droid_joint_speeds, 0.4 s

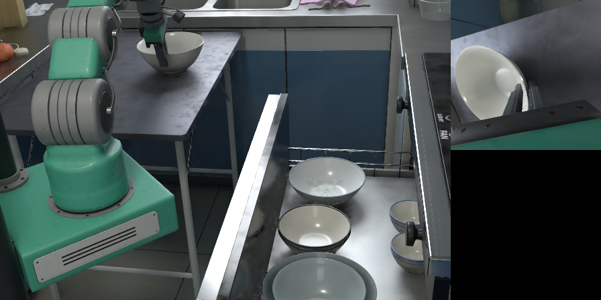R joints -52 51 7 52 1 48 90, 517 573 389, 24 29 -93, -58 -72 -38, 16. Torso joints 398. Camera -216 -970 1011, 45 75 -48, 84 -54 -7

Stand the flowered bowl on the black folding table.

[0.00, -0.05, 0.01, 0.04, 0.00, 0.00, 0.00, 0.82, 0.000]
